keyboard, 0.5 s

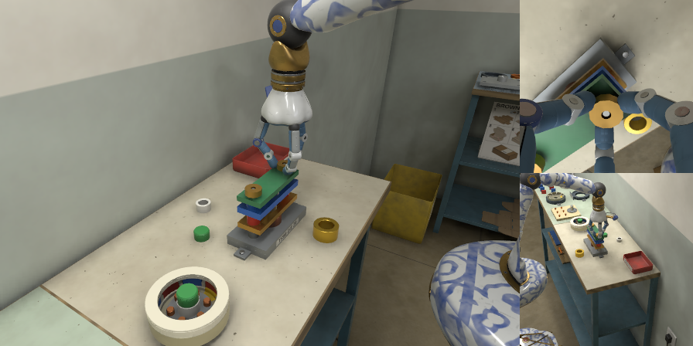R 49 310 620, 0 100 1, 98 0 -22, 23, tips 0 -19 145, 16 11 145, -19 9 146. Base. Camera 431, 0 47 88, 100 0 0

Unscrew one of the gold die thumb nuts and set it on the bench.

> q59 x15 thumb 0 9 -6 index -8 -6 -10 middle 10 -4 -11
